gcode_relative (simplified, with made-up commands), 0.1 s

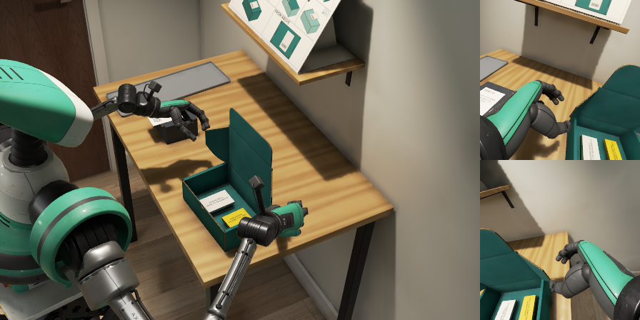R 523 -287 173, 36 67 -64, 88 -48 -1, 45, tips 15 18 124, 24 77 126, 6 79 125, -9 40 63, -21 39 58. L 560 85 173, 23 -73 -65, -95 -30 0, 44, tips 15 -17 124, 24 -77 126, 6 -77 125, -10 -40 63, -22 -39 58. Base. Camera -249 -992 1255, 50 56 -66, 75 -66 2

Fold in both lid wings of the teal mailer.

T1 G91 G1 X5.2 Y-3.5 Z-0.1 A0.6 B-0.4 C3.9 S47.9
T1 M100 (ring) 0.0 -0.7 1.2
T2 G91 G1 X5.3 Y1.9 Z-1.5 A-0.5 B-0.1 C-3.8 S47.9
